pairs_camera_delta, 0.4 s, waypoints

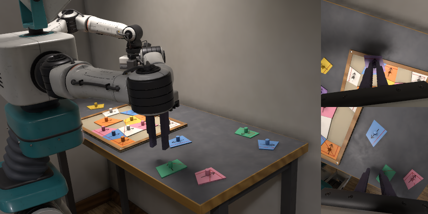R -4 109 1094, 7 94 33, 84 12 -53, 32. L -87 -44 1523, 8 94 33, 89 8 -44, 12. Base. Camera 515, -8 -94 -33

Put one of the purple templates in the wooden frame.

R: position x=+26 y=+22 z=-40 rotation rx=-0.2 ry=+0.2 rz=-0.2 | L: position x=+50 y=+30 z=-92 rotation rx=+0.8 ry=+9.9 rz=+2.9 grip=-12 | base forward=+0 left=+0 turn_left=+0.0
